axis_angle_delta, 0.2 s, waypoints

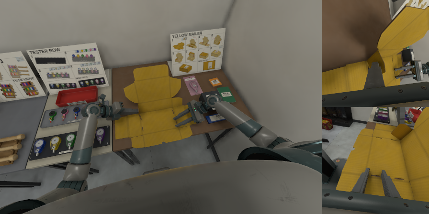R 442 -186 20, 1 72 -69, 100 -1 0, 40. L 544 54 65, 21 -74 -63, 0 -65 76, 0. Base. Head -12 58. Camera 118 -14 763, 52 -11 -85, -21 -98 0

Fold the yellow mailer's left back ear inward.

right position: -0.2 -0.1 -1.2; rotation: -1.00 0.09 0.02 1.3
left position: 1.6 -4.2 -0.4; rotation: -0.04 -0.64 0.77 11.1
base: 0.0 0.0 0.0
